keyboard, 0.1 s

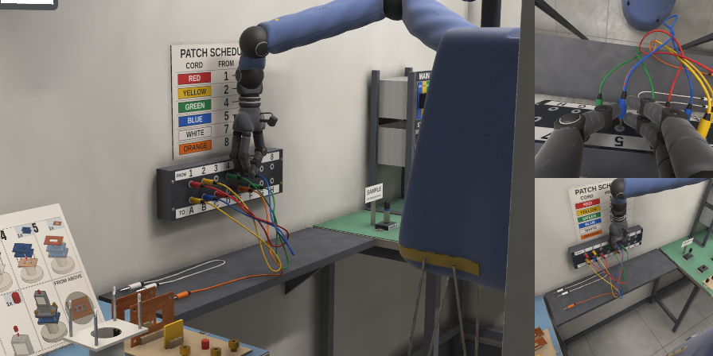R -48 404 2307, 0 100 0, -57 0 -82, 5, tips 0 -16 176, 15 12 177, -15 10 177. Base. Camera 1481, 0 18 98, 100 0 0

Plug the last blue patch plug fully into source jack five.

> a2 w1 x5
